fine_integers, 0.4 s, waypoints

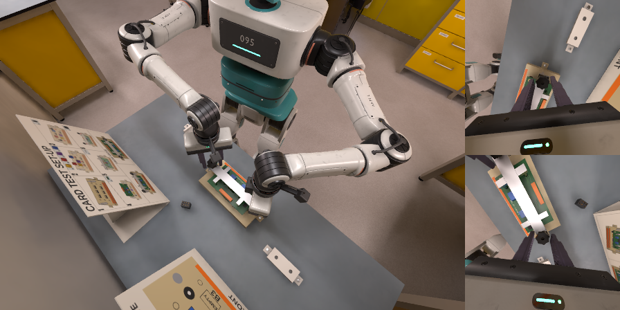R 445 59 107, -1 0 -100, 68 -73 0, 43. L 487 258 108, 0 0 -100, 96 29 0, 43. Base. Camera 679 283 754, -40 -25 -88, -54 84 1
44499,5876,10699,29241,11482,-129,4293,48694,25765,10823,18679,25214,30,4304,0,0,0

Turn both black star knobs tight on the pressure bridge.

44493,5858,10702,21385,23029,-165,4292,48687,25767,10814,18179,25675,77,2382,-5,2,0
